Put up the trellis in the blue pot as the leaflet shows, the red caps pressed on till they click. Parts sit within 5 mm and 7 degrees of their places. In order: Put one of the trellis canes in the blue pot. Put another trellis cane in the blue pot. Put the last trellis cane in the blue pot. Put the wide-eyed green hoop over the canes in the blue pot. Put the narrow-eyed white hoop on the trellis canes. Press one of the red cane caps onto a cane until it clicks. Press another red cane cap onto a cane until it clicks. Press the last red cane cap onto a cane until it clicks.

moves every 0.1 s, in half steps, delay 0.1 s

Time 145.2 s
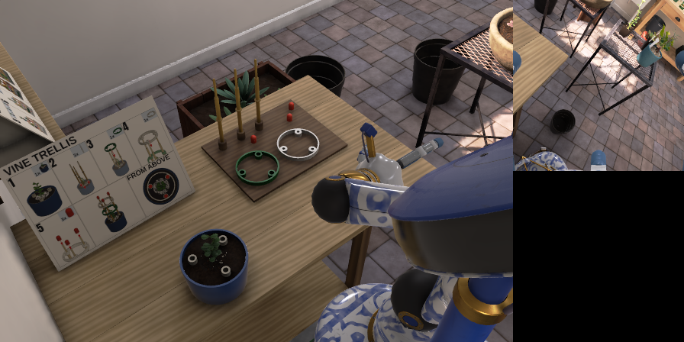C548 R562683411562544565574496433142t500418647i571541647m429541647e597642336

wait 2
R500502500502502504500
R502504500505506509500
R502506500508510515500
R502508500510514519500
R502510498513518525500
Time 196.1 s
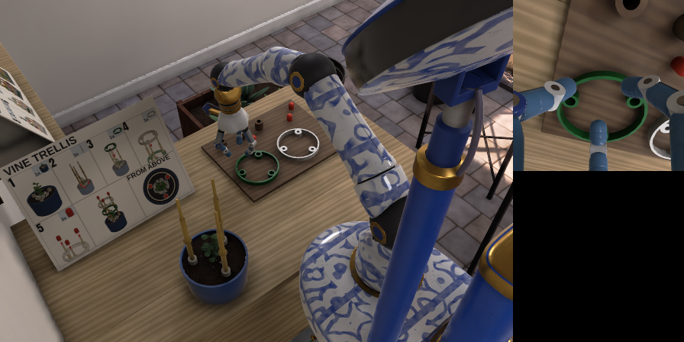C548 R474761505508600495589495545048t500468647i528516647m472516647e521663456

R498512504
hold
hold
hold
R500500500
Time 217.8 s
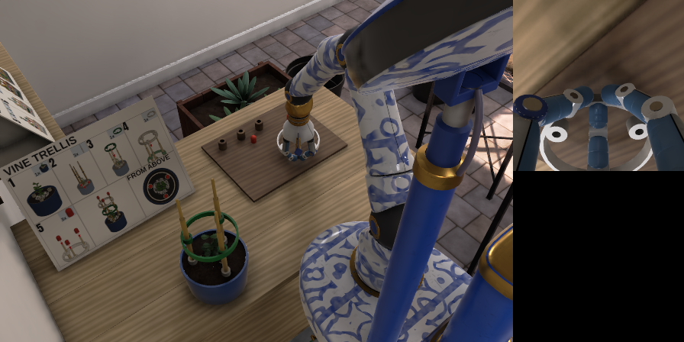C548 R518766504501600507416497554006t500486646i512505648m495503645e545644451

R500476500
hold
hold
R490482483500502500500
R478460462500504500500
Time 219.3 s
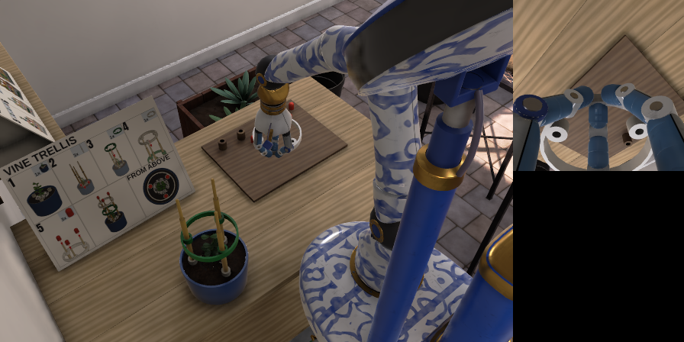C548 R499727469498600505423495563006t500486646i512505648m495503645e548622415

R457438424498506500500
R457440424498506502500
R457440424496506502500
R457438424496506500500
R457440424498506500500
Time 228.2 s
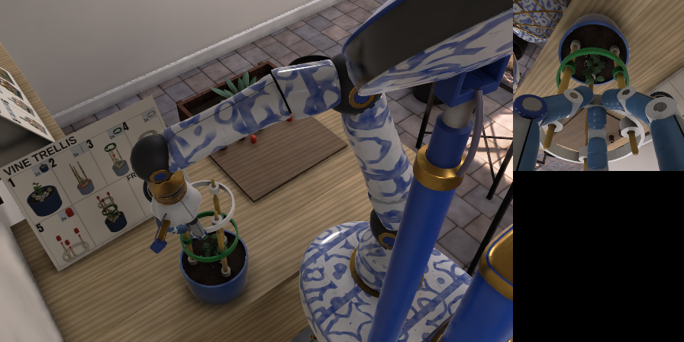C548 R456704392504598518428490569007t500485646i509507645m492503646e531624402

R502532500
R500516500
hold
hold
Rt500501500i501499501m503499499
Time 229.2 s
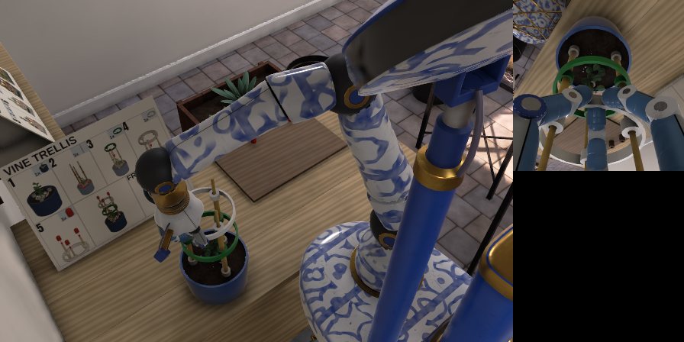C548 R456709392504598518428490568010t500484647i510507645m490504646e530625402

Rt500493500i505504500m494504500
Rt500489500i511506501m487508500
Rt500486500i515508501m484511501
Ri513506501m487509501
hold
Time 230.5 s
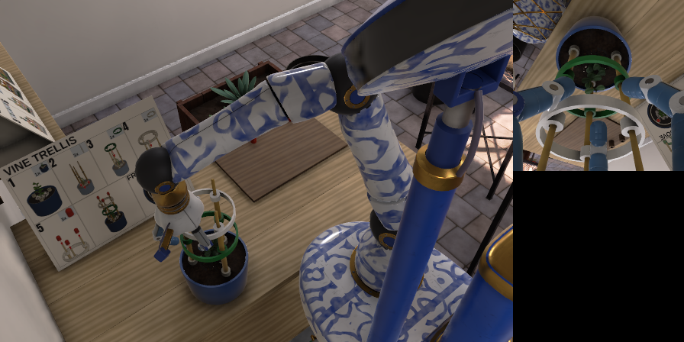C548 R457708392504598518428490568050t500467647i528517646m471516647e530625402

R500448500498502502500
R500442500499502508500
R504446502500506518500
R506454501499510528500
R504458502500512532500
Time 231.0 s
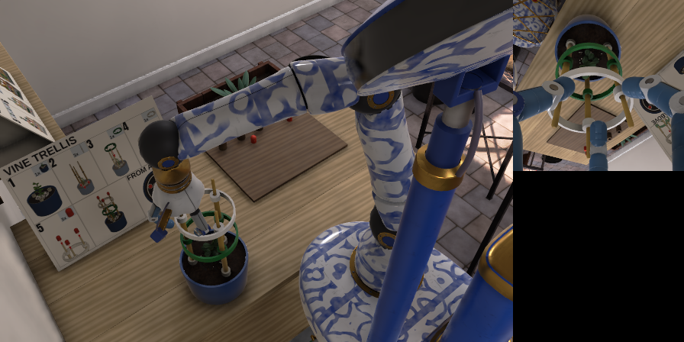C548 R457694392494598518432483571050t500467647i528517646m471517647e538622399

R505460508500514532500
R503472526500516532500
R501486546499520528500
R496504571498524520500
R492522591499528512500
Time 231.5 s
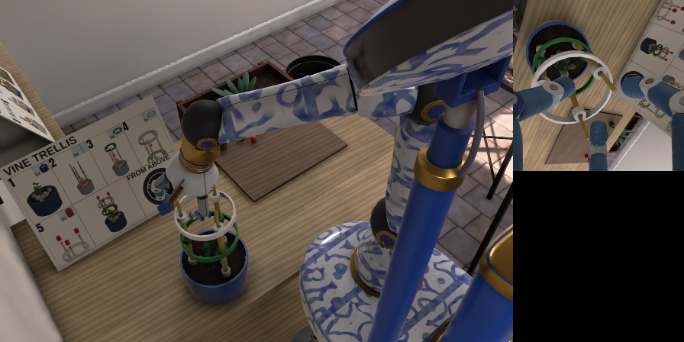C548 R457686400469593520451466581050t500467647i528517646m471517647e556618389

R493532597499528506500
R493536597498526502500
R493536597498526502500
R493538597500526502500
R493538597500526502500
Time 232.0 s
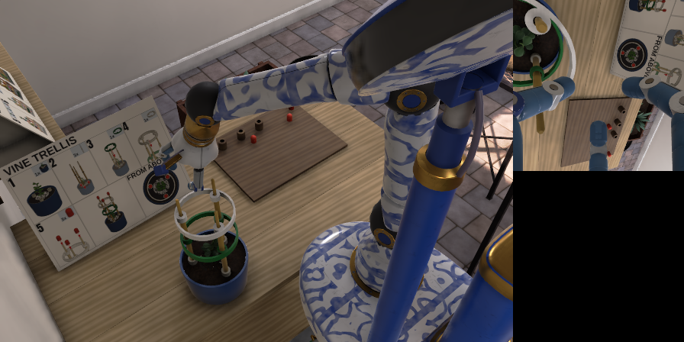C548 R454695427471592526475467591050t500467647i528517646m471517647e552619395

R491538600498526502500
R491538598498526502500
R493540599498528502500
R503540596498528502500
R511540595498526502500
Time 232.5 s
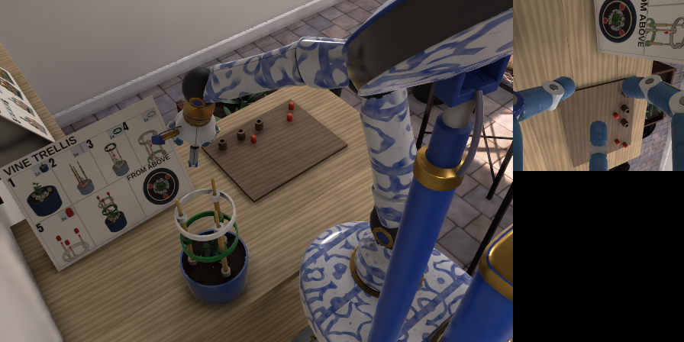C548 R453706454477592530500469595050t500467647i528517646m471517647e541622408

R519538595498526504500
R527540594497526506500
R536538591497526506500e497516545
R542538588497526506500
R546538587495526507500
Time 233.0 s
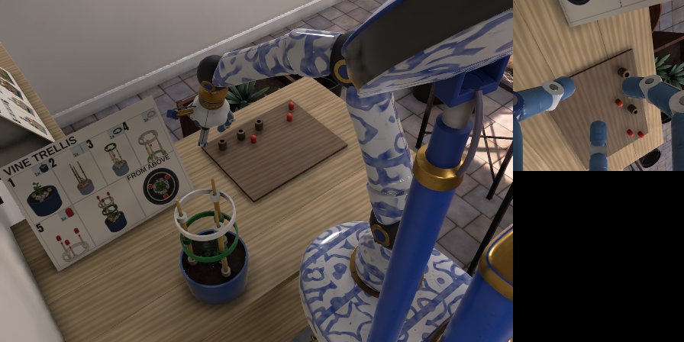C548 R460717480481593532525473593050t500467647i528517646m471517647e536626420

R546538585495524507500
R546538587495524507500
R546538587495526509500
R546536585497526508500
R546536585497526506500
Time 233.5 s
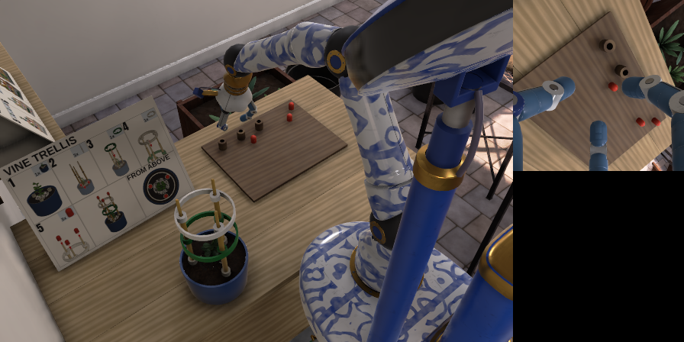C548 R473728505482593531549481585050t500467647i528517646m471517647e537632433

R546540583495526507500
R541548582495526509500
R534564567495526509500
R523582546495528509500
R511592523495528509500e489546542
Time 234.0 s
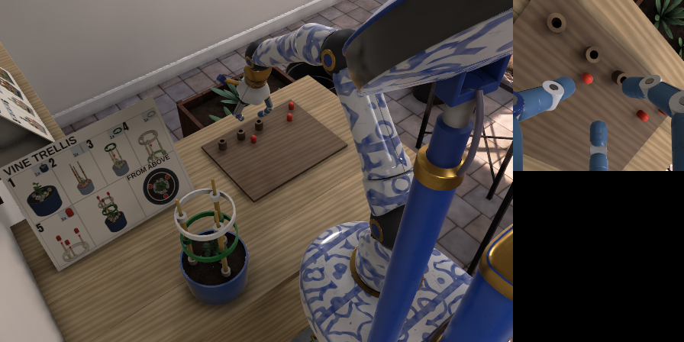C548 R484743525483594530569490571050t500467646i528517646m471517647e537643448

R503594506495524509500
R500576498497516506500
R498554496498508504500
R500528498
hold
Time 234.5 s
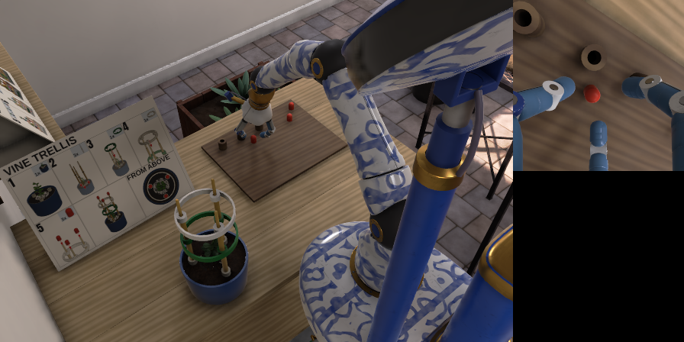C548 R485763527483594528580497559050t500467646i528517646m471517647e533654456

hold
hold
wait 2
R498498498
hold
hold
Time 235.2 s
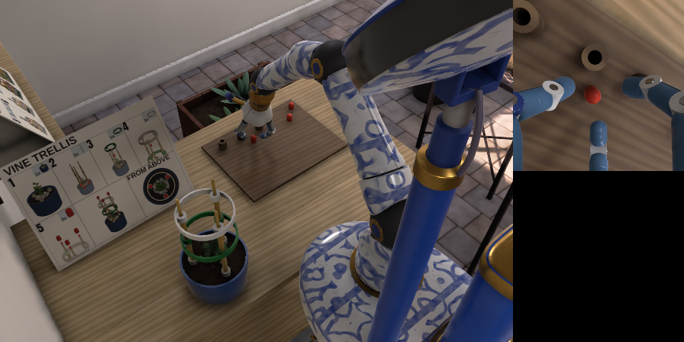C548 R484763527483594529580497559050t500467646i528517646m471517647e533654456

hold
R500510500493500495500t500505500i496497500m505497500
R500520502487500491500t500511500i491494500m510494500
R500526502485500492500t500512500i490494500m511494500
R502524502485500492500t500512500i490494500m511494500
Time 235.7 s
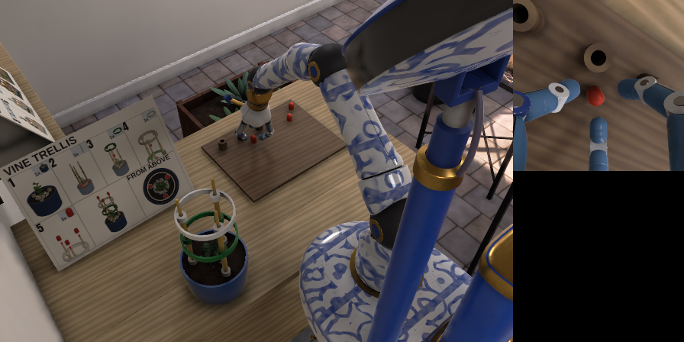C548 R484766527487597522580497560036t500474647i523513647m477513647e532657458

R500520502485500492500t500502499i497499499m504498498
R498518502487500491500t500510496i487493494m514492493
R500512500t500504500i497498500m503498500
Rt500502501
Rt500504498i493496497m506497497
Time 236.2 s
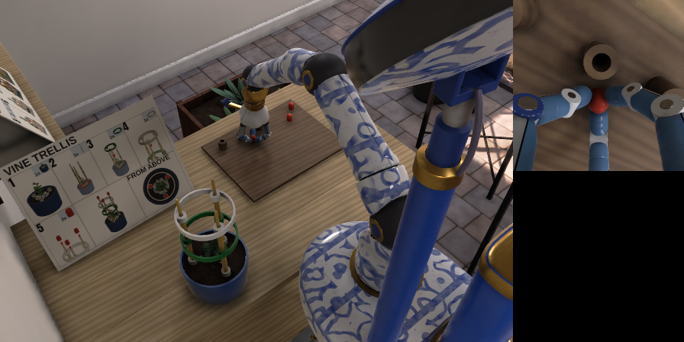C548 R485771527493599512580498560015t500484646i514508646m488507645e529666462

R500502502t500514492i480489487m518489487
Rt500516490i478488484m521488484
Ri479488485
Rt500516490i478487484m521488485
R500496500t500517490m521488484
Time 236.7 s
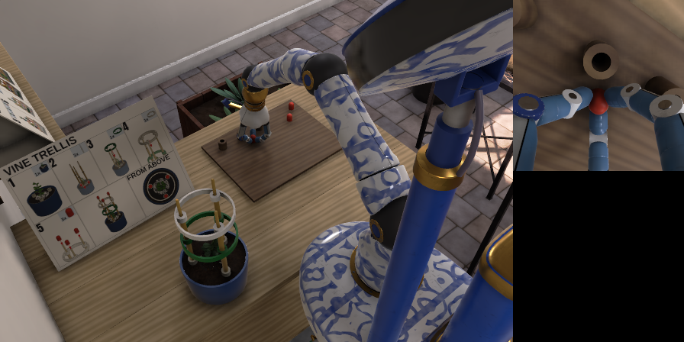C548 R485771527493599512580498560011t500485645i512507644m489506644e529666462

R500480500i477487484m522488484
R500464500t500518490i477487483m523488483
R500460500i476486483
R500466500t500519489i476486482m523487482
R500480500m524487482
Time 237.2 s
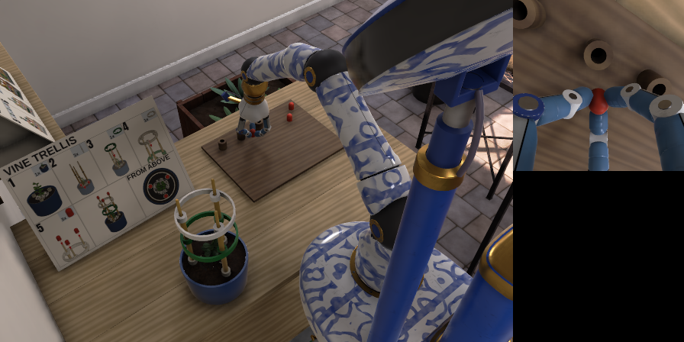C548 R485764527493599513580498560011t500485644i512507644m489506644e530663461

hold
hold
hold
R500482478500496500500
R497466452500490498500
R494452432498484498500
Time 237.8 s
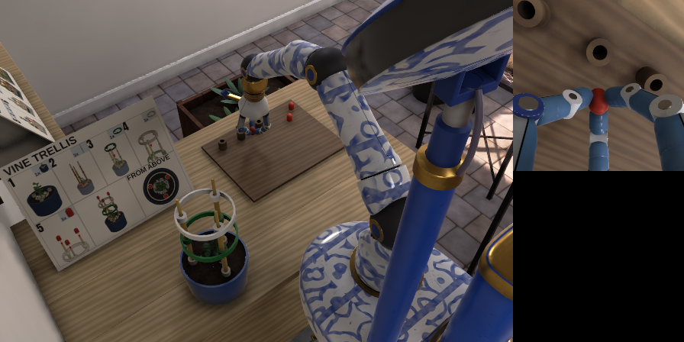C548 R485761525492599512579498561011t500486644i512507644m489506644e531659459

R491444420498482498500
R493438416498480498500
R492438414498480496500
R492438414496480496500e522446447
R492438414496480496500e526450447
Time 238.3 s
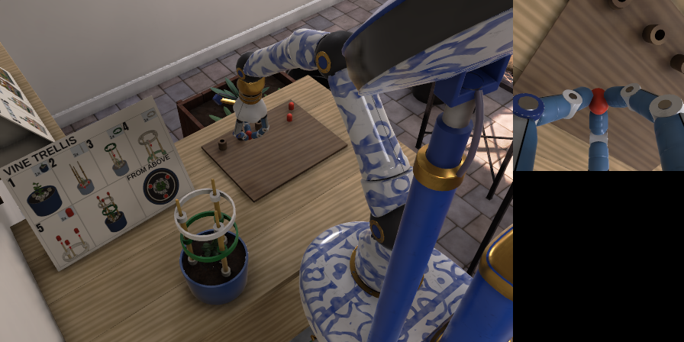C548 R482744502492599511566497575011t500486644i512507644m489506644e536639442

R493438416496480498500
R492436414496480498500
R493436416498480498500
R493434418498480498500
R491434419496480498500
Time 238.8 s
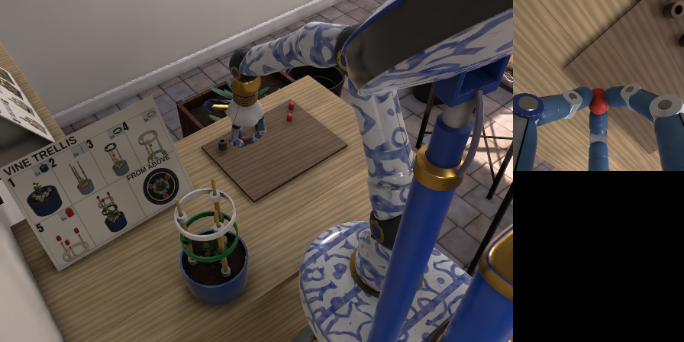C548 R481728481492599509553497585011t500486644i512507644m489506644e541628428

R491434419496480496500
R491436419496480496500
R493436418496480498500
R493434416498480498500
R491434417498480498500
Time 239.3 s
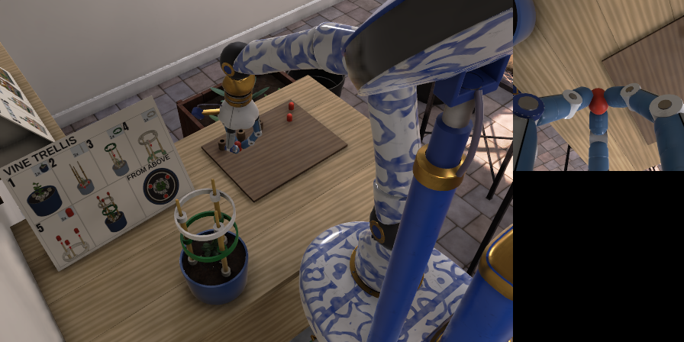C548 R479711458492600505536498593011t500486644i512507644m489506644e547621411

R491436417496480498500
R490440415496478498500
R490448409496478498500
R489458405496480498500
R491470400498480498500
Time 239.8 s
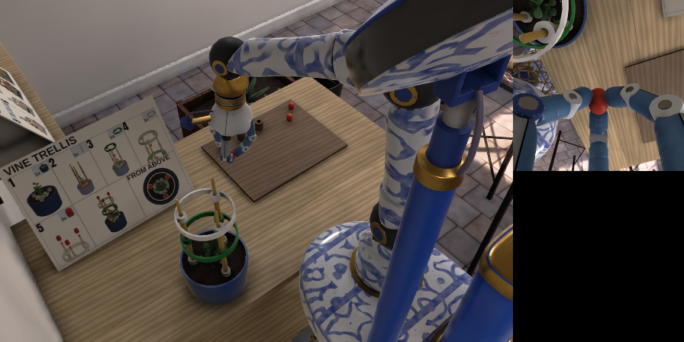C548 R476694434492600503517499599011t500486644i512507644m489506644e553619396

R491480398498478498500
R491490398496478500500
R489496405496482500500
R492498424498486500500
R494500446498490500500
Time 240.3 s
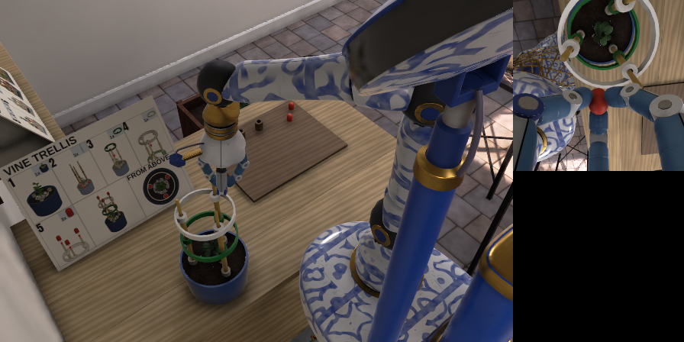C548 R474690407492600500498500600011t500486644i512507644m489506644e558618387

R497500472
R499500492498498500500
hold
hold
R489504493498498498500
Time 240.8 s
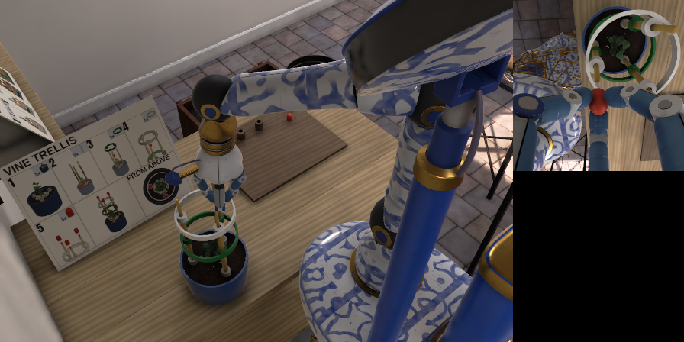C548 R473690399492600499493500600011t500486644i512507644m489506644e558618387

R480508486
R485510492
R498510498i475486481
R502508502500500502500
R502508502
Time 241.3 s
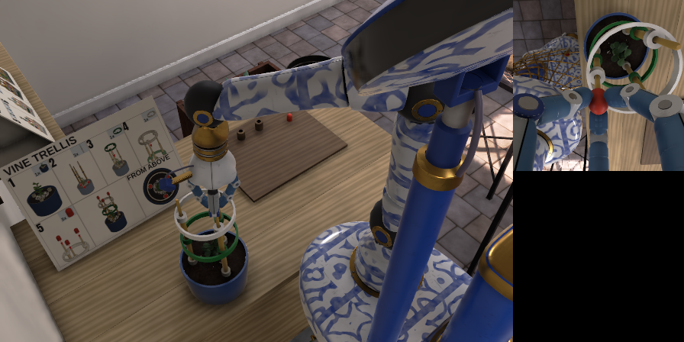C548 R471692397493600498492501600011t500485644i512507644m489506644e555618390

R500508500
R500508500
R500506500
hold
hold
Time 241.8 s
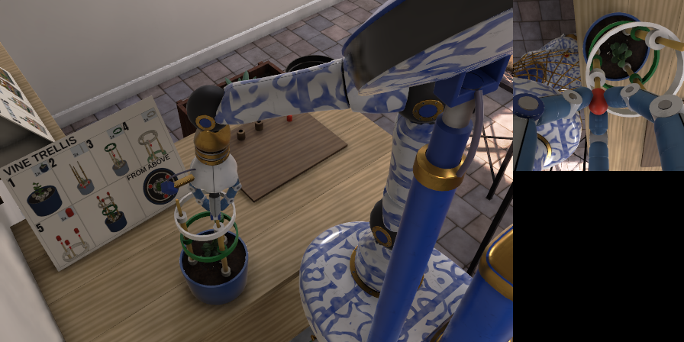C548 R471694398492600498492501600011t500485644i512507644m489506644e556618389

R500506500
R500514500
R500518500
R500520500502500500500
R500520500
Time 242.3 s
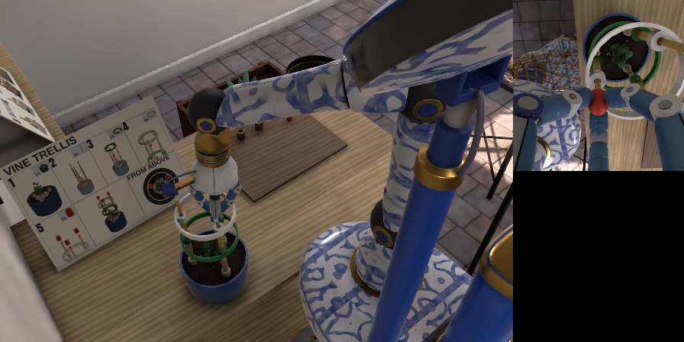C548 R471695397492600498492501600011t500486644i512507643m490507644e555618390

R500516500t500519489i476486483
R500506500
R500498500
R500492500
R500486500
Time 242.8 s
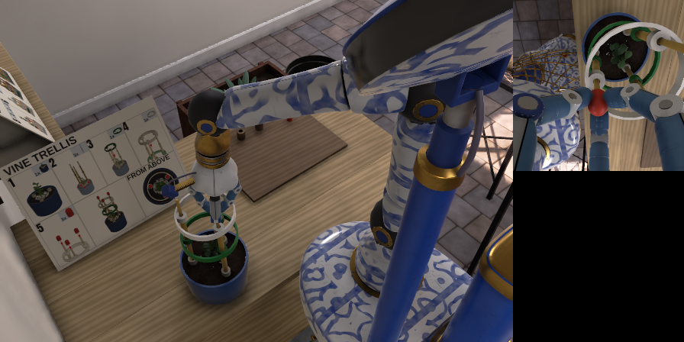C548 R471695397492600499492500600011t500485644i512507643m490507643e555618390

hold
hold
hold
R500506500t500510495i487492492m513492492
R500512500498500500500t500499500i499500500m501500500
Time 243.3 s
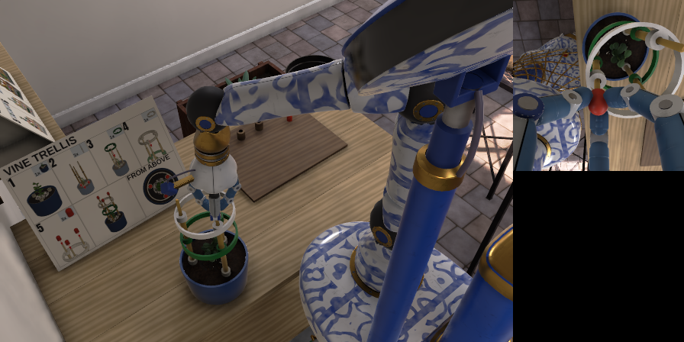C548 R470694397492600499492500600011t500485644i512507643m490507644e556618389

Ri501500500m499500500
R500502500t500499500i501501500m499501500
Rt500499500i501501500m499501500
R500498500t500498500i502501500m498501500
R500478500t500490500i509505501m489506501
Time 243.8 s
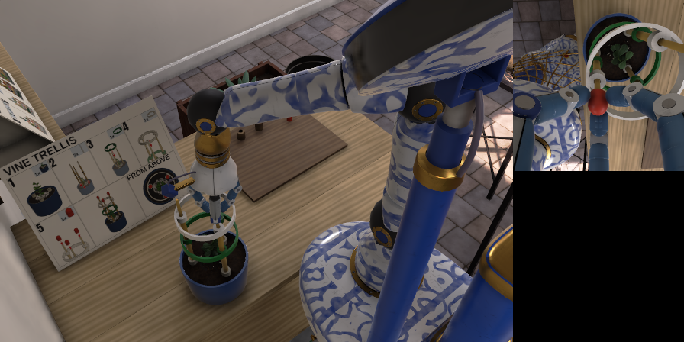C548 R470695397492600498492501600017t500482645i514508644m487508644e555618390

R500458502t500486501i513508502m485508502
R503450512502502502500
R509454527504506504500t500494501
R518472556505514509500i503502501
R527492583508522517500
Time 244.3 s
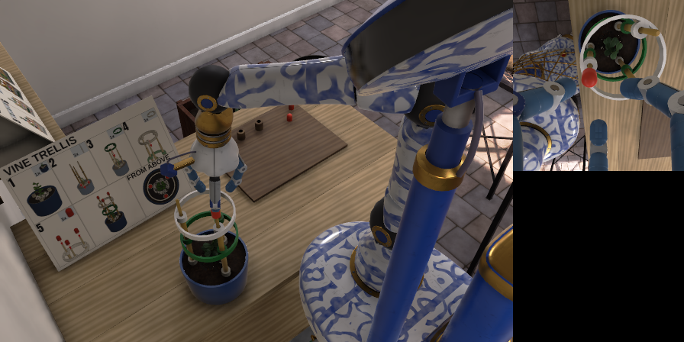C548 R472685402489599500495499600047t500468646i527516646m473516646e558618387

R531500597510526519500t500499500m499501500
R531502599510526519500i501500500
R531510597510526517500
R531518597510528515500
R529526595507526511500
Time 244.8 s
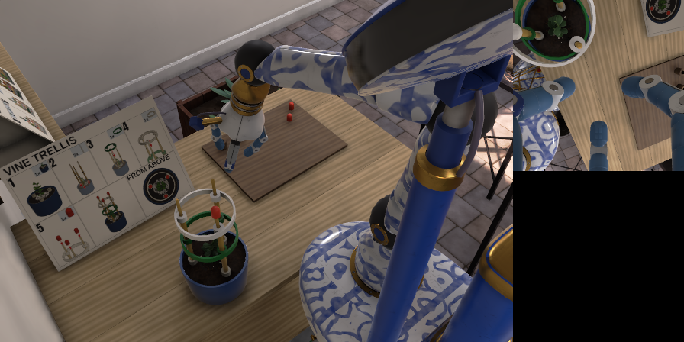C548 R480686429474596512520493598049t500467646i529516647m472517646e565619379

R527536594507526507500
R526548590504526504500
R525554584502526504500
R525558584500526502500
R523558584500524502500
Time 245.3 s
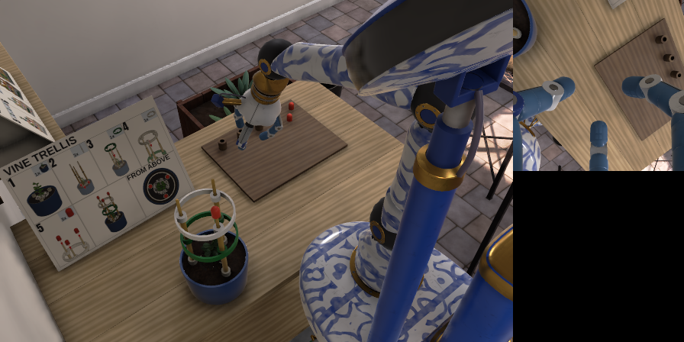C548 R487697454473594522544492590050t500467646i529516647m472517646e562619384

R521560582500524502500
R523558582502526500500
R523558582502526500500
R521558582500524502500
R521560584500524502500
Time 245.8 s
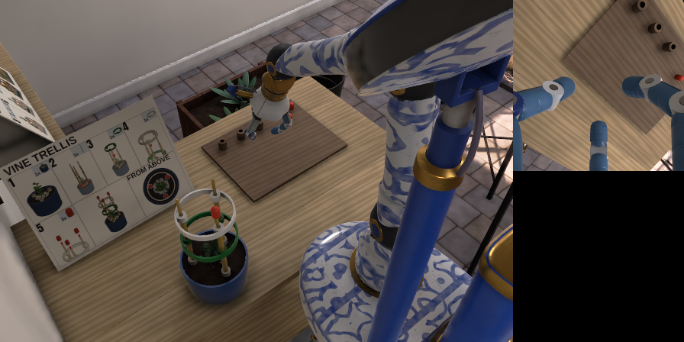C548 R493713477478594527564493577050t500467646i529516647m472517646e554619402

R521560582500524502500
R521558582500526502500
R523558582500526502500
R521558582500524502500e482532576
R521558584500524502500e482538576
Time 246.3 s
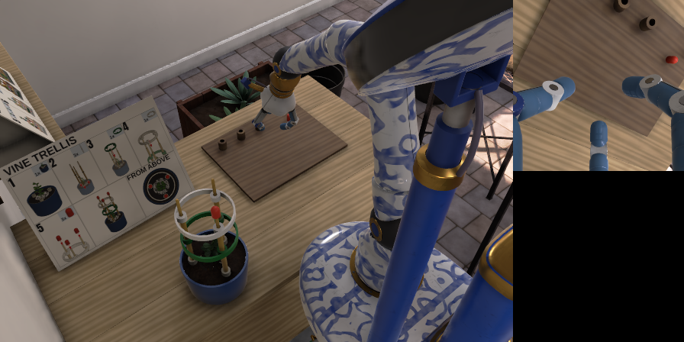C548 R500730501483594530580496560050t500467646i529516647m472517646e548625423

R521558584500524502500e482542572
R522556586500524502500
R524554586500524504500
R524554586499524506500
R522554588499524506500
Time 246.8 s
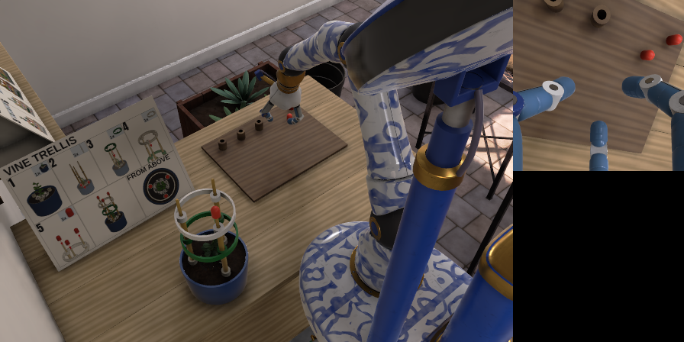C548 R507745525488594531592499540050t500467646i529516647m472517646e544637443

R522554588499524506500
R522552586499524506500
R519550578500522504500
R514548557500516504500
R506540532500508502500
